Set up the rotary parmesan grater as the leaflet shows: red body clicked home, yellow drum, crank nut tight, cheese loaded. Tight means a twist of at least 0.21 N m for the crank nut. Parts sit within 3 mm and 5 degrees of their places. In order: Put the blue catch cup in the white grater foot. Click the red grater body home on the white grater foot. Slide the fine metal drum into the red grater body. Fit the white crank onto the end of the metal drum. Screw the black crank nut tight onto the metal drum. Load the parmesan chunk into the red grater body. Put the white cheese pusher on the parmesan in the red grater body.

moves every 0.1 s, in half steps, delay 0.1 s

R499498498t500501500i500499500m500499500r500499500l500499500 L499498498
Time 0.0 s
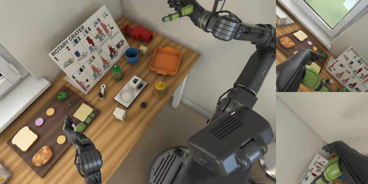C562 R517625403405521521523508597096t515488623i521606624m504606625r487607622l472604602e617655385 L428685322509535593596471502096t515512623i521394624m504394625r487393622l472396602e448722232

R510498494501498497500t500505501i500495501m500495500r500495500l500497502 L492490486497504503500
R530500488502494495500 L482478468493508509500
R541516500503486492500t500505501i500497501m501500500r500496500l500497502 L470468445489514515500
R542544523505476485500t500501500m500498500 L459466428485518521500
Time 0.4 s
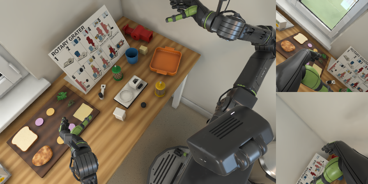C562 R521626402405524518520506598094t515493624i521601625m504602625r488602622l472602604e618658385 L425682318511539591597476499096t515512623i521394624m504394625r487393622l472396602e447720230

R525570548507470480500 L453474420482522525500
R501584565507472480500 L452492421481524527500
R484588572506474482500 L463514437482520525500
R477588570506476484500 L477534462486514519500
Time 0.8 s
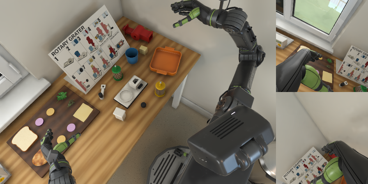C562 R525643413407536499499502600092t515493624i521600626m504601625r488601622l472600605e613686392 L415679301516553583599494485096t515512623i521394624m504394625r487393622l472396602e445714215

R475588569506478484500e486562493 L490534482492508512500
R470590569506480484500e494540492 L498518494497504503500
R467588566505480487500
R462590564505480487500
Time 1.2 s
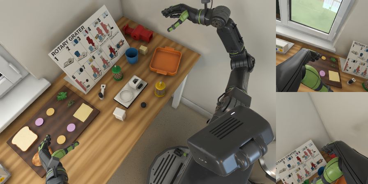C562 R519663428413547485482499598092t515493624i521600626m504601625r488601622l472600605e609701391 L413685297517559579598500479096t515512623i521394624m504394625r487393622l472396602e448716208

R458590561505482487500
R454592556505482487500 L501498497
R453592552505484487500
R451590549505484487500
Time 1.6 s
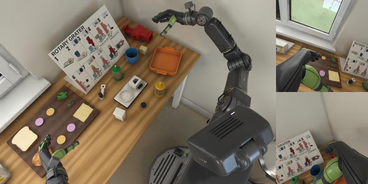C562 R510684441421556474467498594092t515493624i521600626m504601625r488601622l472600605e606702391 L413685297517559579598500480096t515512623i521394624m504394625r487393622l472396602e448716208

R448590541504484490500
R442592533504484490500
R438592522504486490500
R435590510504488490500
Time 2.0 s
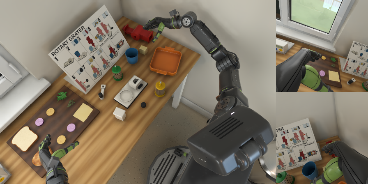C562 R498706449430563466455499589092t515493624i521600626m504601625r488601622l472600605e595706394 L413685298517559579598500480096t515512623i521394624m504394625r487393622l472396602e448716208

R440578497505490491500
R452562488504492494500
R471536488
R489512494
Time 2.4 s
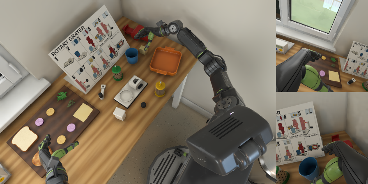C562 R486722449437568462449500586092t515493624i521600626m504601625r488601622l472600605e581712394 L413685297517559579598500480096t515512623i521394624m504394625r487393622l472396602e448716208

R498500496500500500500
hold
hold
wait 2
R503492497 L501496497
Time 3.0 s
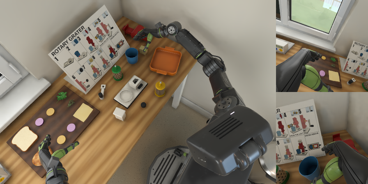C562 R486723449437568462449500586092t515493624i521600626m504601625r488601622l472600605e580713394 L413685297517559579598500480096t515512623i521394624m504394625r487393622l472396602e448716208

hold
hold
hold
R485514489
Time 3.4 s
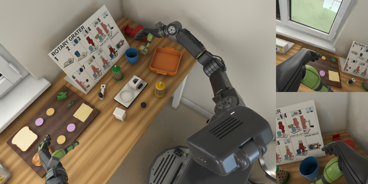C562 R486723448437568462449500586092t515493624i521600626m504601625r488601622l472600605e580713394 L413684297517559579598500480096t515512623i521394624m504394625r487393622l472396602e448716208

R470530480
R461540473
R461542473
R466538475502500499500
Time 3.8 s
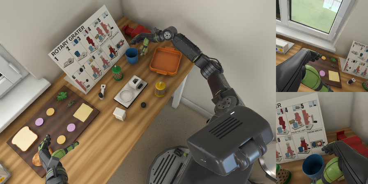C562 R479730445437568462449500586092t515493624i521600626m504601625r488601622l472600605e578716393 L413684297517559579598500480096t515512623i521394624m504394625r487393622l472396602e448716208

R472530479
R478520483
R486514488
R493506494
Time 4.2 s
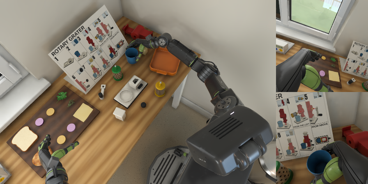C562 R473736441437568462449500586092t515493624i521600626m504601625r488601622l472600605e574720391 L413684297517559579598500480096t515512623i521394624m504394625r487393622l472396602e448716208

hold
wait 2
Rt500507501i500496500m500495500r500495500l500496502
hold
Rt500506500i500497499m500495500r500495500l500496502
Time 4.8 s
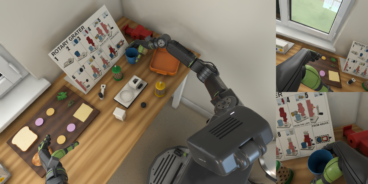C562 R473737441437568462449500586089t515494624i521599626m504599625r488600622l472599605e573721390 L413684297517559579598500480096t515512623i521394624m504394625r487393622l472396602e448716208

Rt500504500i500497500m500495500r500495500l501496502 L501498497
Rt500503500i500496500m500495500r500495500l501496502
Rt500504500i500495500m500495500r500495500l500496502
Rt500504500m500495500r500495500l500496501
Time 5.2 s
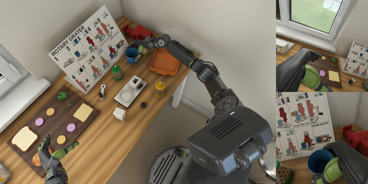C562 R473737441437568462449500586076t515502625i521594626m504592625r488593622l472593608e573720390 L413684297517559579598500480096t515512623i521394624m504394625r487393622l472396602e448716208

R501498497i500496500m500495500r500495500l500495501
Rt500499500i500495500m500499500r500495500l500494500
Rm500501500r500495500l500494500
Rt500504500i500499500m500499500r500498500l500499500
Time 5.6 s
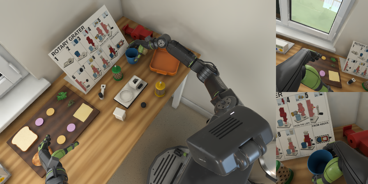C562 R473737440437568462449500586071t515503625i521589625m504589625r488586622l473586609e574721390 L413684297517559579598500480096t515512623i521394624m504394625r487393622l472396602e448716208

Rt500513500i500497500m500497500l500502500
Rt500519499i500494500m500495499
Rt500518499i500492500r500497500
Rt500518499i500490500m500493499l500498500
Ri500489500m500492500
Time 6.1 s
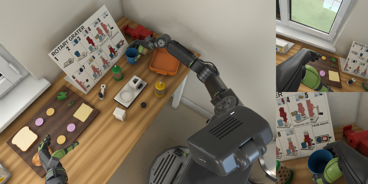C562 R473737440437568462449500586068t515506624i521589625m504589625r488585622l472586609e574721390 L413684297517559579598500480096t515512623i521394624m504394625r487393622l472396602e448716208

hold
Rt500518499
hold
R501488493
R500472485500498500500
R500450470501492502500
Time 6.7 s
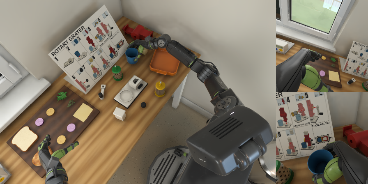C562 R473737440437568462449500586068t516505624i521588625m504588625r487585622l472584609e574720390 L413684297517559579598500480096t515512623i521394624m504394625r487393622l472396602e448716208

R499432451501484502500
R496426432500478500500
R492432419498472501500
R490444409498468501500
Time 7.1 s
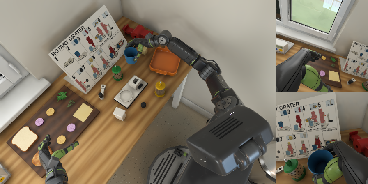C562 R472724430441568456440499580068t516505624i521588625m504588625r487585622l472584609e576718392 L413684297517559579598500480096t515512623i521394624m504394625r487393622l472396602e448716208

R488456405500466500500
R487468406500464500500
R487478406498464501500
R487488406498462501500
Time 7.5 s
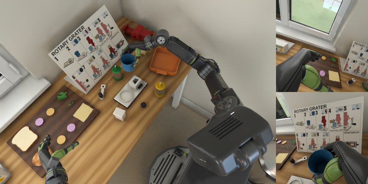C562 R470715410454568443422500563068t516505624i521588625m504588625r487584622l472584609e573716393 L413684297517559579598500480096t515512623i521394624m504394625r487393622l472396602e448716208

R486498410500464500500
R486508415500464500500
R487518418498464501500
R490530428498468501500
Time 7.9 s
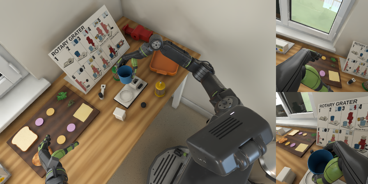C562 R467715389471568432408500539068t516505624i521588625m504588625r487584622l472584609e567718391 L413684297517559579598500480096t515512623i521394624m504394625r487393622l472396602e448716208

R490544441500470500500
R493550457501476502500
R495548474498482501500
R499538487500490500500
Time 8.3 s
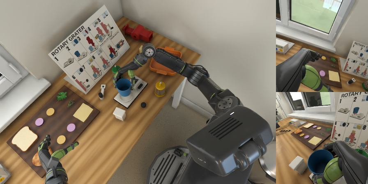C562 R465723376487567427401499517068t516505624i521588625m504588625r487584622l472584609e561723387 L413685297517559579598500480096t515512623i521394624m504394625r487393622l472396602e448716208

R500516496500496500500
hold
hold
hold
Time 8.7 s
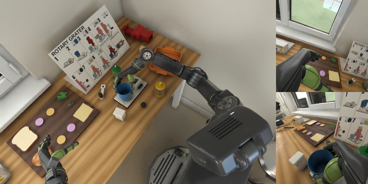C562 R464729375491567426401500512068t516505624i521588625m504588625r487584622l472584609e560725386 L413684297517559579598500480096t515512623i521394624m504394625r487393622l472396602e448716208

hold
hold
R503498501
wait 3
R502502499509500501500
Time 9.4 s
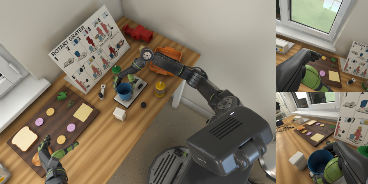C562 R464729375490567426401500512068t516505624i521588625m504588625r487584622l472584609e560725386 L413685297517559579598500480096t515512623i521394624m504394625r487393622l472396602e448716208

R501506497517500499500
R500506496519500499500
R500506496517500499500t499518499i499490500m501493499r501497500
R501508497511500500500
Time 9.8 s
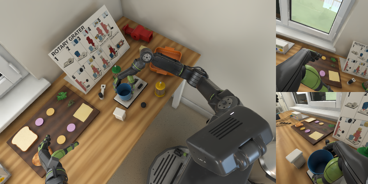C562 R464730375491575434401499512068t516505624i521588625m504588625r487584622l472584609e561724387 L413684297517559579598500480096t515512623i521394624m504394625r487393622l472396602e448716208

R501510497
R502508495498500501500
R501504493496500500500
R501504497492500501500
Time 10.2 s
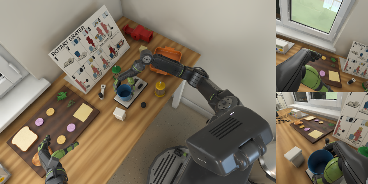C562 R464733374491576436401499512068t515505624i521588625m504588625r488584622l472584609e561724386 L413685297517559579598500480096t515512623i521394624m504394625r487393622l472396602e448716208

R502506504487500501500
R503508507486500502500
R503508507487500501500
R502504506492500501500
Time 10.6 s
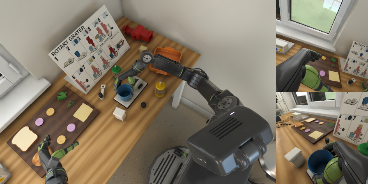C562 R464734375490570429401499513068t515505624i521588625m504588625r488584622l472584609e561726385 L413684297517559579598500480096t515512623i521394624m504394625r487393622l472396602e448716208

R503502501
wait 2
Rt499514500i499493500m500495500
Rt499505500i500498500m500498500r500499500
Rt500499500i500501500m500501500r500501500l500501500
Rt500497500i500503500m500503500r500504500l500503500
Rt500495500i500505500m500505500r500506500l500505500
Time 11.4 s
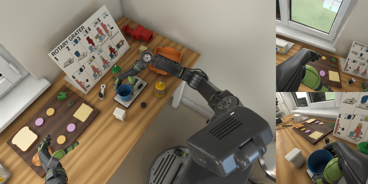C562 R464734375490568427401499512071t516503624i521590625m504589625r488585622l472584609e561726385 L413685297517559579598500480096t515512623i521394624m504394625r487393622l472396602e448716208

Rt499488500i500512500m500512500r500515500l500515495
Rt499491500i500509500m500510500
hold
Rl500503499
